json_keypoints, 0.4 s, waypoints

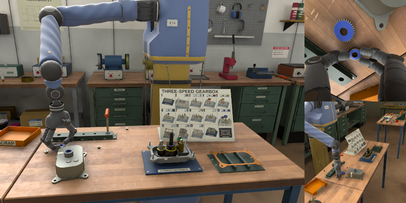R 675 -634 11, -1 -1 -100, 73 -68 0, 24, tips 0 -26 159, 15 21 160, -15 21 160. Base. Camera 1659 -273 552, -95 6 -31, 6 100 2
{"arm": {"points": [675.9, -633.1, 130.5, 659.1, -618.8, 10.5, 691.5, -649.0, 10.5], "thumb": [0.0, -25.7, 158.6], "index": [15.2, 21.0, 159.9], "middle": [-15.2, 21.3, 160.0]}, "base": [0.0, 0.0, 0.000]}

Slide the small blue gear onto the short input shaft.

{"arm": {"points": [675.7, -632.9, 130.4, 664.3, -623.6, 10.4, 685.8, -643.7, 10.4], "thumb": [0.0, -16.7, 154.9], "index": [15.2, 13.7, 157.4], "middle": [-15.2, 13.1, 157.4]}}
